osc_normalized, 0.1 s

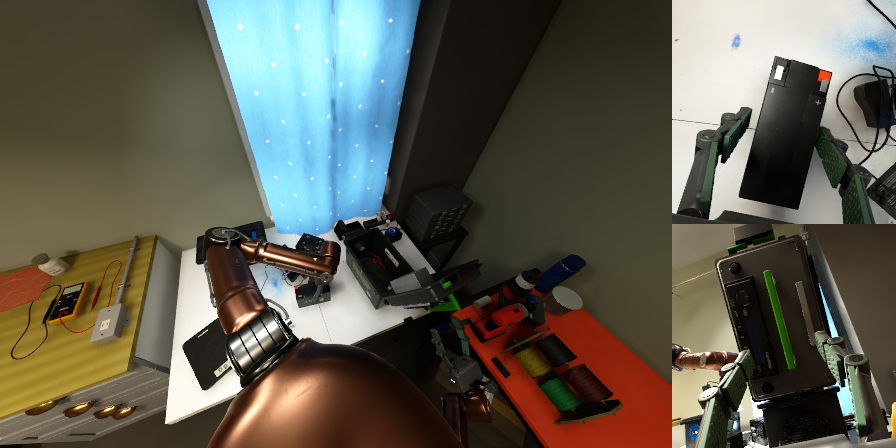R 498 5 227, 20 78 60, 97 -25 0, 80. L 283 468 81, -28 14 -95, 46 89 0, 82. Camera 61 60 1010, 44 51 -74, 75 -66 0

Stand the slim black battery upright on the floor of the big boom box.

[0.000, 0.000, 0.000, 0.000, 0.000, 0.000, -0.15, -0.002, 0.000, -0.019, 0.000, 0.000, 0.000, -0.20]
